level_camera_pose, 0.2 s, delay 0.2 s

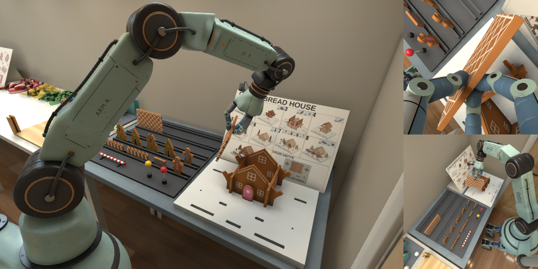R 109 363 695, -40 90 17, 87 43 -23, 5, tips 0 -11 147, 7 8 143, -6 8 143. Base. Camera 573, 0 49 87, 100 -1 0
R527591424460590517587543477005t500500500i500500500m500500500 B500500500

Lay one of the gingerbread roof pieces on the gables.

R534592415458588522580547463000t500516491i491491493m509490493
